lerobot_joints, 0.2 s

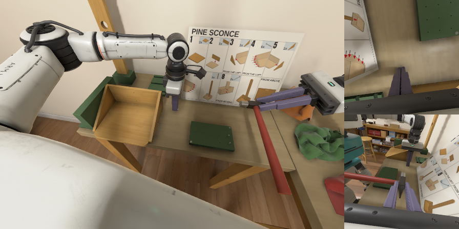R joints 63 45 -47 72 -55 94 -75, 501 -169 125, -18 85 -50, 98 20 0, 21. L joints 93 32 -96 95 92 -86 -18, 479 135 12, 0 0 -100, -99 -16 0, 1. Torso joints 293. Base. Head 20 52. Camera 140 26 415, 58 21 -79, 34 -94 0
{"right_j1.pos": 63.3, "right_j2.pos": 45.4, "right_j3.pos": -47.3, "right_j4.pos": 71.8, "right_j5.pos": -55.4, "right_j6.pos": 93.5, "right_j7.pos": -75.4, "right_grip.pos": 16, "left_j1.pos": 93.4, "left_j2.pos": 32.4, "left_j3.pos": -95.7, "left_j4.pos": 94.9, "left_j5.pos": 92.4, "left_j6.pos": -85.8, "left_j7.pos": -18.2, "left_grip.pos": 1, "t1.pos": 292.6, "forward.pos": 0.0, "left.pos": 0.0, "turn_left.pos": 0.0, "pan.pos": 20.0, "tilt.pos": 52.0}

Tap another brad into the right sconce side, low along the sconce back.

{"right_j1.pos": 63.4, "right_j2.pos": 45.2, "right_j3.pos": -47.4, "right_j4.pos": 71.4, "right_j5.pos": -55.3, "right_j6.pos": 93.8, "right_j7.pos": -75.1, "right_grip.pos": 0, "left_j1.pos": 93.4, "left_j2.pos": 32.3, "left_j3.pos": -95.8, "left_j4.pos": 94.9, "left_j5.pos": 92.3, "left_j6.pos": -85.7, "left_j7.pos": -18.2, "left_grip.pos": 0, "t1.pos": 292.6, "forward.pos": 0.0, "left.pos": 0.1, "turn_left.pos": 0.0, "pan.pos": 19.9, "tilt.pos": 52.0}
